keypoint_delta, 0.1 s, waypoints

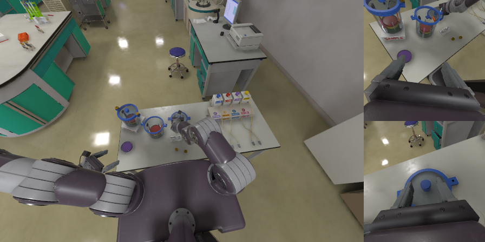R -25 903 610, 6 58 81, 100 -1 -6, 58. L -410 732 207, 44 67 61, 81 1 -59, 94. Base. Camera 967, 0 85 53, 100 0 0

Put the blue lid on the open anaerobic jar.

R502523517500502498500502498 L499500500499502499500501500 B500500500
